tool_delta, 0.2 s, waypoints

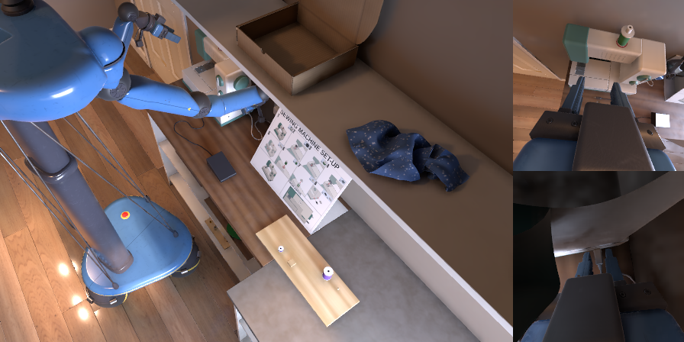R -42 1329 1324, -28 86 42, 83 0 56, 27. L -343 1008 1435, 58 71 39, 55 0 -83, 50. Base. Camera 2168, 0 81 59, 100 0 0

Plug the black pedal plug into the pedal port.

R500499501 L500500500
